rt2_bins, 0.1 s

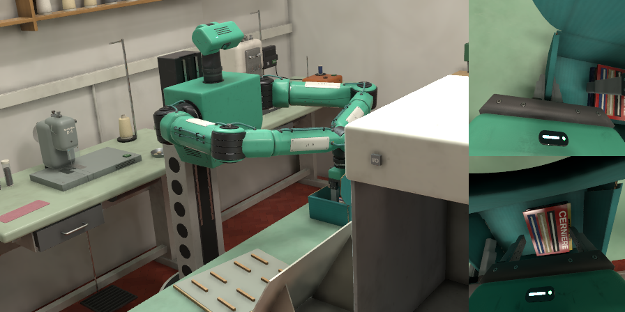R 644 -50 843, 0 1 -100, -4 -100 0, 94. L 646 90 831, 61 -2 -79, -2 -100 1, 9. Base. Camera 1647 -1607 1650, -65 69 -32, 74 66 -8

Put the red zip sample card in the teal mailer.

0 127 123 145 136 128 128 37 128 128 127 128 128 128 254 128 128 128
